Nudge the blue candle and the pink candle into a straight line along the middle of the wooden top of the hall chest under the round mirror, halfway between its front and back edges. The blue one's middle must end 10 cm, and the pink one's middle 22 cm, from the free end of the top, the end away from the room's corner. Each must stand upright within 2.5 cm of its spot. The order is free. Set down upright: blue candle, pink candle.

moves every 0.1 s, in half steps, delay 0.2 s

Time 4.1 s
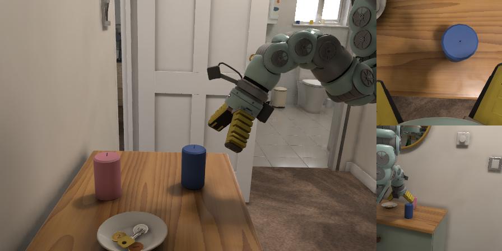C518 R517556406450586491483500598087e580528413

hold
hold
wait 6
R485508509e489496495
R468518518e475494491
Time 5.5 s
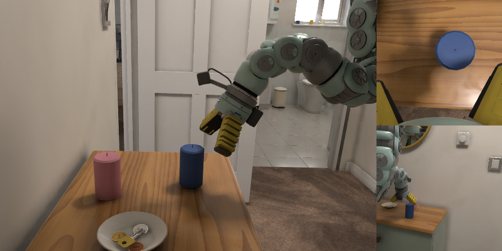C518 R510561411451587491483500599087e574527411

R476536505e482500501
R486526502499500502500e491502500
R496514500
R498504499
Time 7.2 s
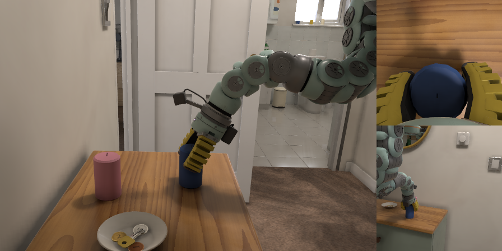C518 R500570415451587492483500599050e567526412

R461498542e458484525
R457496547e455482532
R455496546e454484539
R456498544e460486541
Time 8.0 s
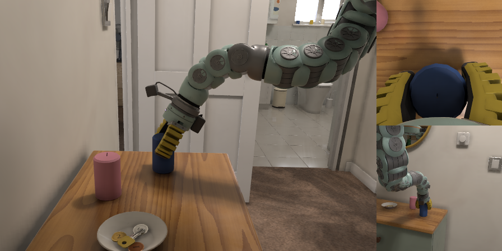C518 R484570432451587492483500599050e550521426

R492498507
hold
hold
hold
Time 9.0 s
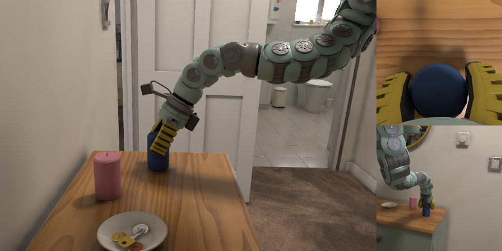C518 R483570434451587491483500599064e548520428

R503488499500500500522
R509468500
R509444491
R499426473500498500500e498466466
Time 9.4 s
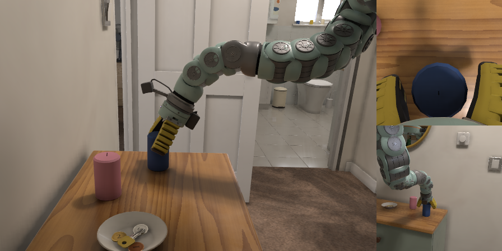C518 R483567434451587491483500599079e549518427

R478422451501496503500
R457430430500494504500
R444444420498492505500
R439454416497492507500
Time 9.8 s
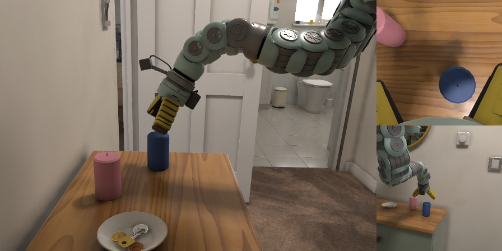C518 R479552425449586490481500598087e546511421

R440464418499494506500e448468508
R444474424499494506500e444468508
R449480433498494505500e445464506
R458490446498494505500e449460506
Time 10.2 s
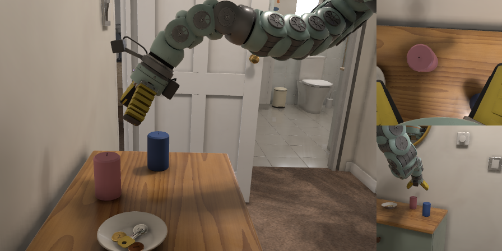C518 R467544407446583487476499597087e536503422

R470496460
R487500481
hold
hold
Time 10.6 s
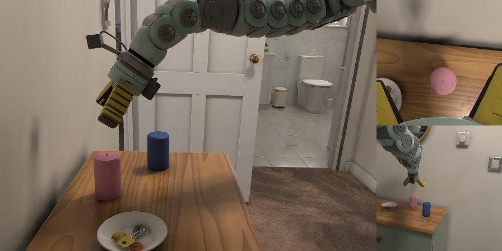C518 R460542399444582486473499596087e527496422

hold
hold
R499506502e499504502
R500520500e499518502
R500538500e499536502
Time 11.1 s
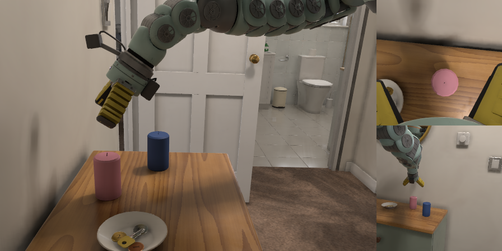C518 R460543399444582485473499596087e528497422

R501550498e500548500
R500548500e500548500
R500540500e500544500
R499526502e500530500
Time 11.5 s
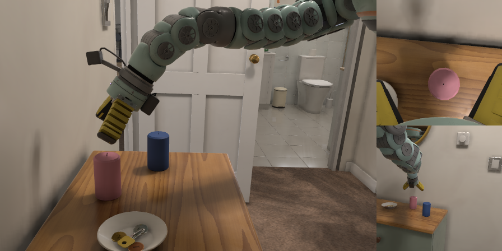C518 R460552399444582485473500596087e527505422

hold
hold
R500502500
hold
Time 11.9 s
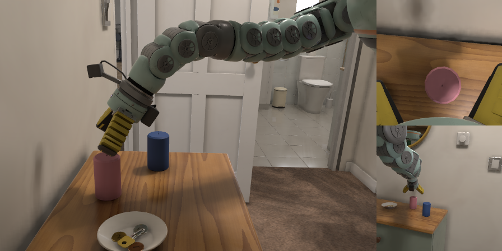C518 R460555399444582485473499596087e527509423

hold
R500502500
R500514500e500514500
R500532500e500532500
R501546498e500544500
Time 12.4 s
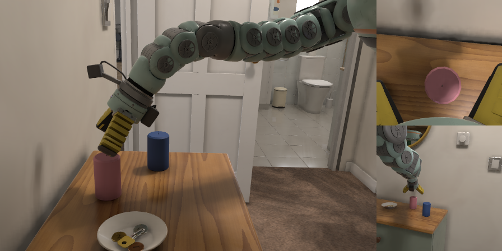C518 R460556399444582485473499596087e527510422

R501550498e500546500
R500548500e500546500
R500540500e500542500
R500524500e500530500
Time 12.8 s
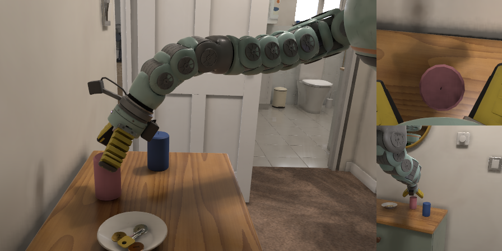C518 R460565399444582485473499596087e527520422

hold
hold
hold
hold
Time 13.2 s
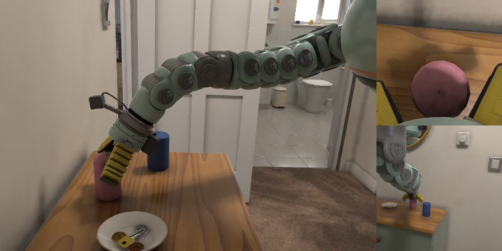C518 R460570399444582485473499596087e527524423

hold
R500500500500500500460
R500500500500500500460
R500500500500500500460
hold
R500500500500500500460
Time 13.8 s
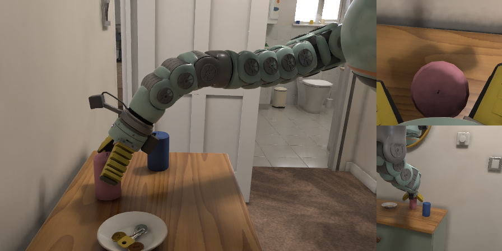C518 R460570399444582485473499596086e527524422

R500500500500500500464
hold
hold
hold
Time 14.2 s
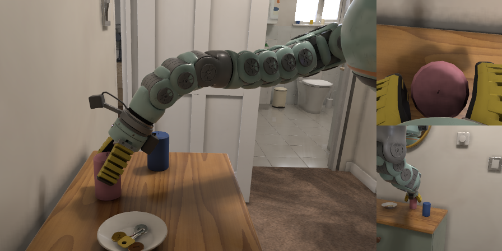C518 R460569399444582485473499596060e527523422

hold
hold
hold
hold
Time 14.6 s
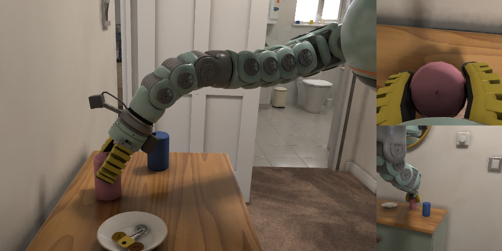C518 R460570399444582485473499596050e527523423

hold
R513500501
R527500503
R541498507
R549498509
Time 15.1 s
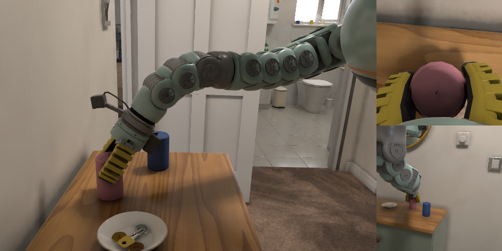C518 R463570399444582485473500596050e531526422

R554496511500500500500
R557498515
R556500516500502500500
R551502514
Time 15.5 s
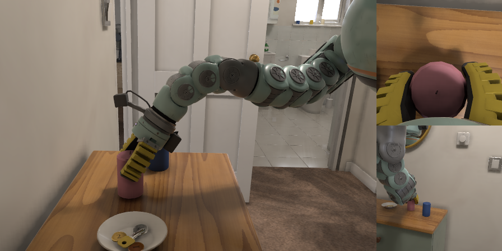C518 R474569401444582484473500596050e544531415

R537504510
R524504504503500499500
R513500501
R504500500
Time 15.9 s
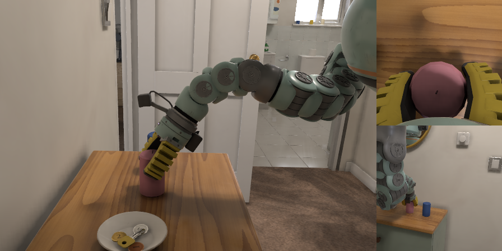C518 R483570404444581485474500596050e553533408

hold
hold
R500500500500500500512
hold
hold
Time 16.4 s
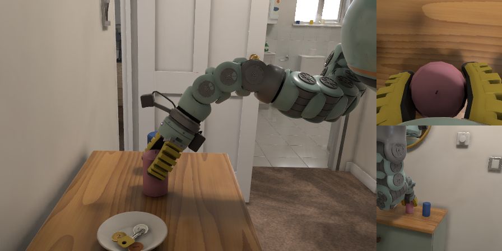C518 R483570404445582485474500596050e553533407

hold
hold
hold
R502492501500500500522
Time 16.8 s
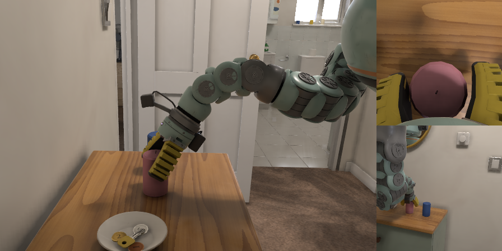C518 R483570404445582485474500596065e553533407

R510474502
R519454506
R525432507
R524420506
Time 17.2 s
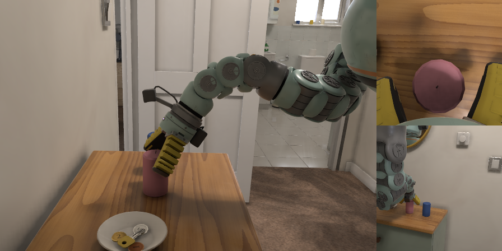C518 R486565405444582485474500596086e555530405

R516426503
R510448502
R504474500
R502494501e481530507
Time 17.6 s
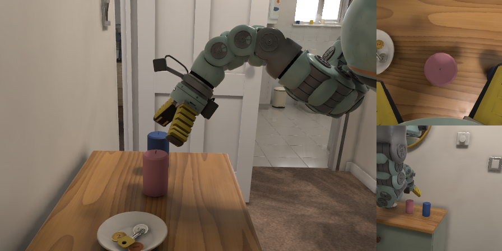C518 R489550405444581484474500596087e555522402

hold
hold
hold
hold
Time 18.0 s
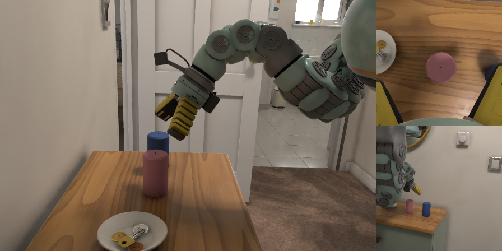C518 R490549406444582485474500596087e553526403

hold
hold
hold
hold
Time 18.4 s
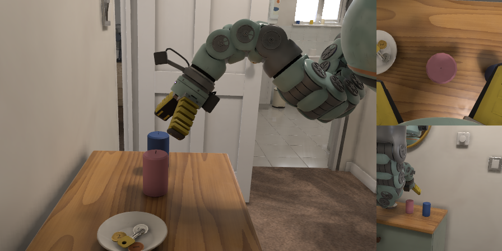C518 R490549405444582485474500596087e553526403

hold
hold
hold
hold
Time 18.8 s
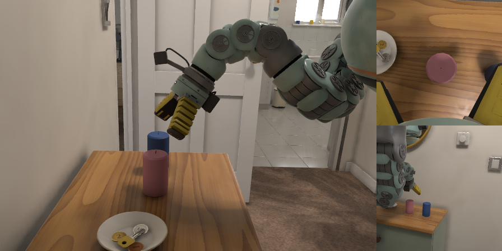C518 R490549405444582485474500596087e553526403

done
